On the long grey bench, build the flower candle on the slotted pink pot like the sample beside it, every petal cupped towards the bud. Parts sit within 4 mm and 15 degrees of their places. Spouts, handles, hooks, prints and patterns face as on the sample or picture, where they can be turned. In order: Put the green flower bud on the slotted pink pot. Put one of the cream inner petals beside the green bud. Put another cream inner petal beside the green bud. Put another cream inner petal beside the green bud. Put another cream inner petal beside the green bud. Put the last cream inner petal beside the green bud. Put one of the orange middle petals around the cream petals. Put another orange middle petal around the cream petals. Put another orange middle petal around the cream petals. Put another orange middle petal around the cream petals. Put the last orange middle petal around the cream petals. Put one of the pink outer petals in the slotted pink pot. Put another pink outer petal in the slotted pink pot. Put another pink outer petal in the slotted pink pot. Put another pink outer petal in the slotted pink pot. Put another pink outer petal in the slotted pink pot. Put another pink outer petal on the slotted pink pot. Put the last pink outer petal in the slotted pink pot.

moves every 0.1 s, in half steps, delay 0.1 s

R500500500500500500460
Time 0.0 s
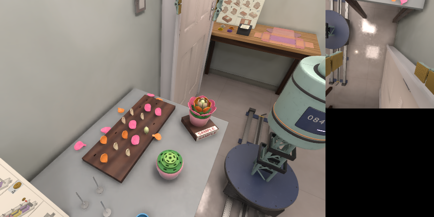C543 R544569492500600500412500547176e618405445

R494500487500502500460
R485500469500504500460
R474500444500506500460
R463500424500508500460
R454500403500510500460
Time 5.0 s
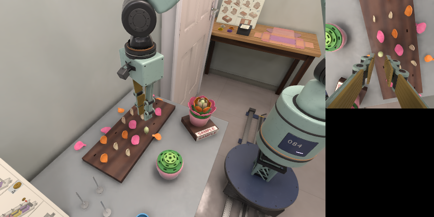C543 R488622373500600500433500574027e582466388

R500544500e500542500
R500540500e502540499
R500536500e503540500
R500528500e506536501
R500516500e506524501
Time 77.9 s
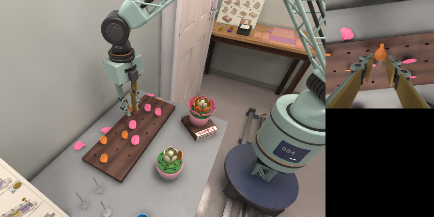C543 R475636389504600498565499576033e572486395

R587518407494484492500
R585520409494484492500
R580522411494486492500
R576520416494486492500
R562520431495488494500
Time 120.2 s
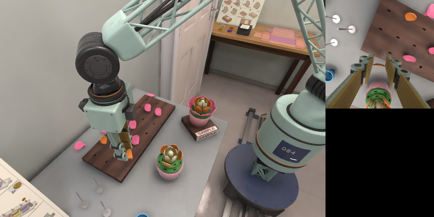C543 R477630337505600500515500599033e572491369

R595468483501472492500
R569482487500474490500
R545492491498478491500
R520510496499486493500
R509518498
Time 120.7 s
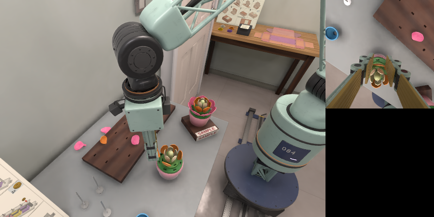C543 R499623333508600501489500599033e587479368

R502516499
R500506500
hold
hold
hold
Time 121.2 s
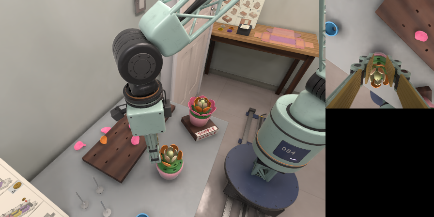C543 R500626333510599501488500599033e585480367

R501506502
R503512500
R503514500
R503510500500500503500
R504508502499500506500
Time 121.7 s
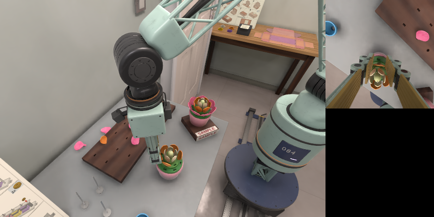C543 R500628333510599501488500599033e585480367

R506504501499500508500
R503502500499500511500
R503502500499500508500
R503502500499500506500
hold
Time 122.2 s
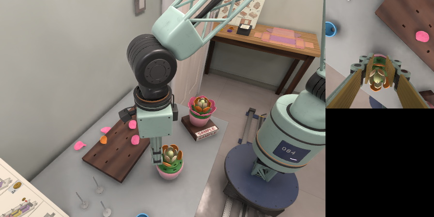C543 R501630333503600501488500599033e589477368

R500498500
hold
hold
R500500500500500500506
hold
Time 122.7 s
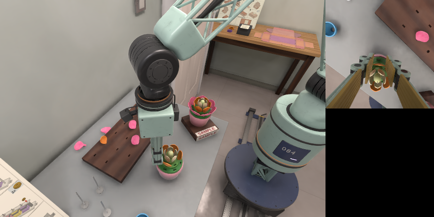C543 R501629333502600501488500599033e589477368

hold
hold
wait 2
R497488500
R494476499
R490472500500506500500
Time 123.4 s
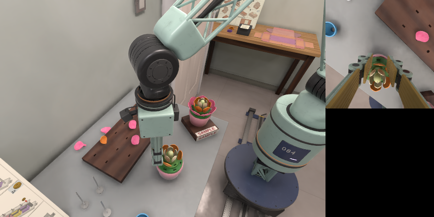C543 R501628333502600501488500599039e590476368

R485480504500512500500
R467494517500516500500
R442504530500520500500
R416518543499522498500
R400520552499524498500
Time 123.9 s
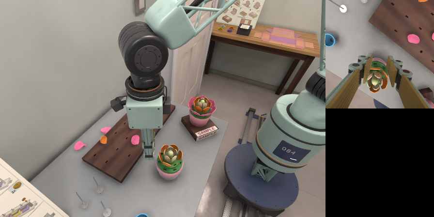C543 R494625336502600500499500600039e587478370

R392524558500526500500
R391524559501526502500
R388524559501526504500
R389524558501526504500
R397524554501526504500
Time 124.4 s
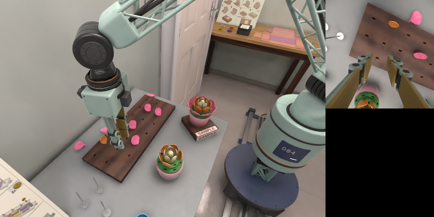C543 R466630350505600499522500598039e566495376

R406522549501524504500
R428518539501520504500
R449514526501518504500
R472516513501514504500
R490516503501510504500
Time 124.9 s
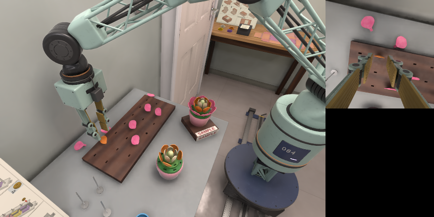C543 R445635362505600498542499591039e551512382

R499510498501506504500
hold
hold
hold
R500508500
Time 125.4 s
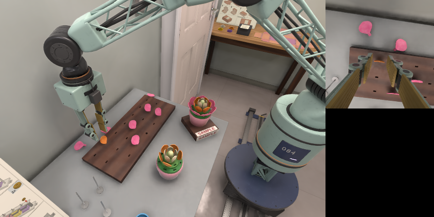C543 R443637362503600499546500589039e551513382

R501514502
R501526502
R500528500
R499526498
R502516499
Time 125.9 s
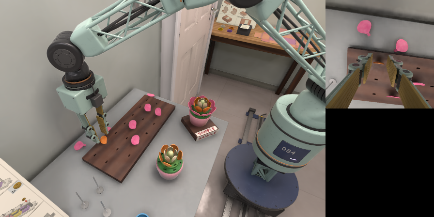C543 R443642362503600499546500589039e549515381

hold
R500502500
hold
R500500500500500500493
R500500500
hold
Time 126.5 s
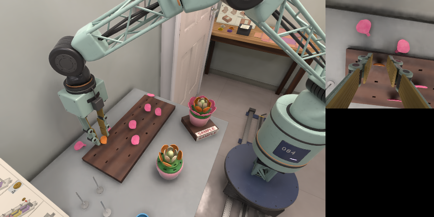C543 R444644362503600499546500589039e549515381

hold
hold
hold
R498484501
R497468503500496500500
R497452503501480502500
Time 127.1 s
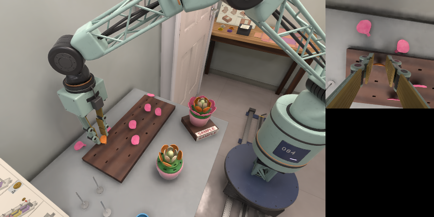C543 R443640362503600499545500589033e550514382

R502450499501460502500
R527452486501442502500
R552458472501430502500
R578460459503424503500
R587462454504424502500
